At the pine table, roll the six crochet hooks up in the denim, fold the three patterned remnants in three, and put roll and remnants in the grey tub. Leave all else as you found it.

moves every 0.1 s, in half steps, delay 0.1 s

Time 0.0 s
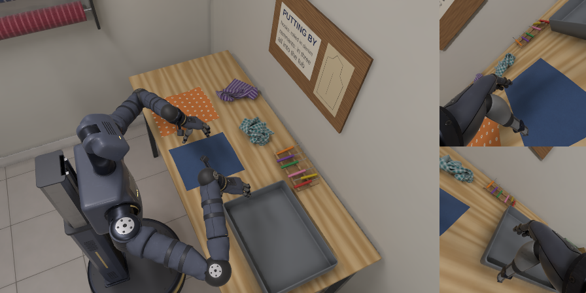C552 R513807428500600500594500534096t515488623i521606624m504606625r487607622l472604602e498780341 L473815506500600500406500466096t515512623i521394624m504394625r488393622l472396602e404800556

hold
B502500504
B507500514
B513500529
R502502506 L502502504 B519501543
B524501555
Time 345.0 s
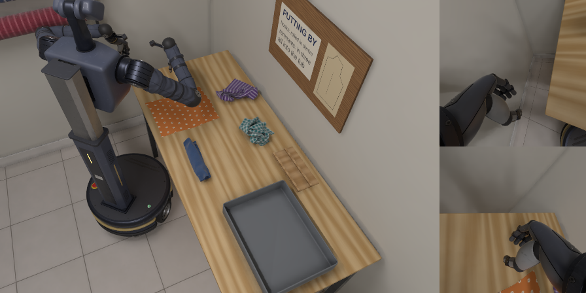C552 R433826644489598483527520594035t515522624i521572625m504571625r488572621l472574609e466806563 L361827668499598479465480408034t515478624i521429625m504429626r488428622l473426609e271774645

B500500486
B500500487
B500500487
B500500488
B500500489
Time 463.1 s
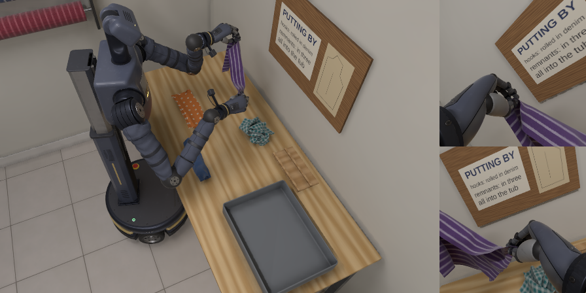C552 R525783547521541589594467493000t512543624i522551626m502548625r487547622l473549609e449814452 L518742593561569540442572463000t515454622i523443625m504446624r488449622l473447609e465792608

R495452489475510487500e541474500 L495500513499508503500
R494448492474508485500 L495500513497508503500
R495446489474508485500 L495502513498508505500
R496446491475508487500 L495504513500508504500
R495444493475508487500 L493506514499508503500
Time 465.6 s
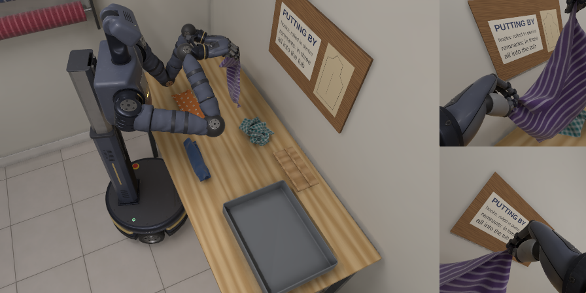C552 R515732554570570518568428517000t511544624i522551626m502549625r487547622l473549609e493760479 L509774602552577462415552491000t515454622i523443625m504445624r488449622l473447609e426820615

R490498517 L499544468483516505500e456512503
R494498511 L501534476488512503500e467508505
R496498506 L500518489494506500500
hold
hold
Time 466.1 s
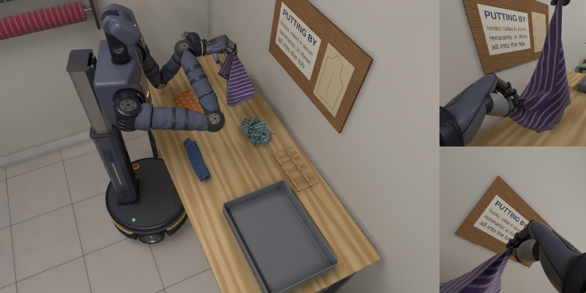C552 R513732558570570518568428517000t511544624i522551626m502549625r487547622l473549609e493759484 L509784594543573446412548496000t515454622i523443625m504445624r488449622l473447609e417823614

L499498498
hold
hold
hold
hold
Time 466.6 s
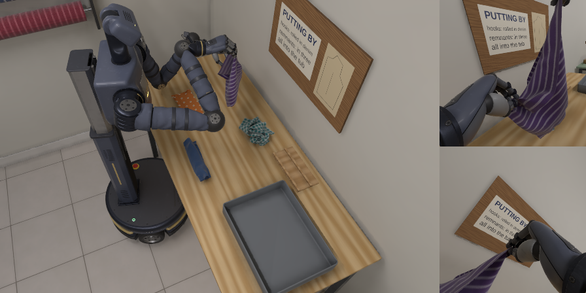C552 R513732558569570518568428517000t511544624i522551626m502549625r487547622l473549609e493759484 L509784594543572446413548496000t515454622i523443625m504445624r488449622l473447609e417823614

hold
L500500500
hold
hold
hold
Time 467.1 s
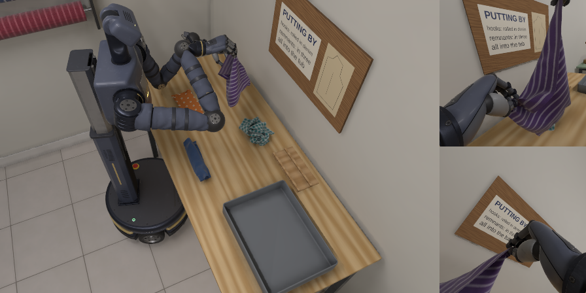C552 R513732558569570518568428517000t511544624i522551626m502549625r487547622l473549609e493759484 L509784594543572446413548496000t515454622i523443625m504445624r488449622l473447609e417823614

hold
hold
hold
hold
hold
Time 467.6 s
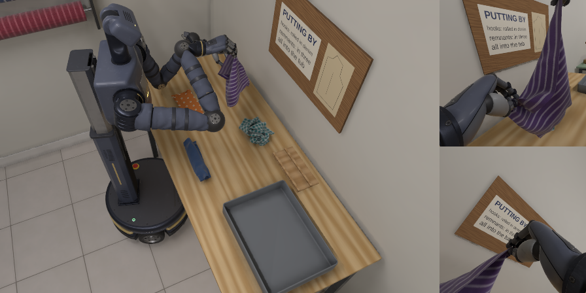C552 R513732558569570518568428517000t511544624i522551626m502549625r487547622l473549609e493759484 L509784594543572446412548496000t515454622i523443625m504445624r488449622l473447609e417823614

hold
hold
hold
hold
hold
